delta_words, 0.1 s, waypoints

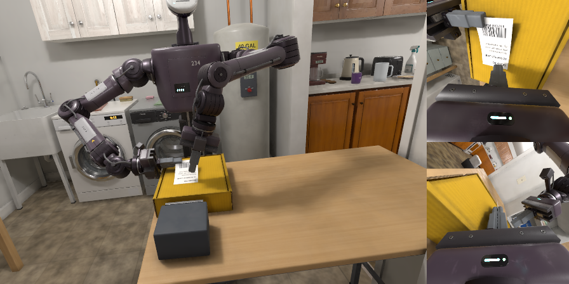R -149 343 749, 100 0 4, 2 -91 -41, 0. L -93 327 662, -34 94 -1, 94 34 4, 0. Base. Camera 436, -3 35 94, 100 8 0

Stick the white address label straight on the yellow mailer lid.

R up 1 near 1 tipaway 1 L left 7 down 3 away 1 open 1 B500500500
